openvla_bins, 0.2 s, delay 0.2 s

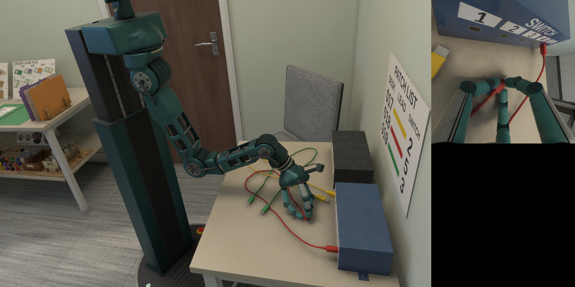R 282 219 988, 28 93 -25, -79 8 -61, 13, tips 0 -15 152, 10 6 152, -15 8 153. Base. Camera 744, -14 -85 -50

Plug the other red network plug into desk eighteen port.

128 128 128 128 128 128 0 128 127 129 133 131 133 127 129 130 128 128 128
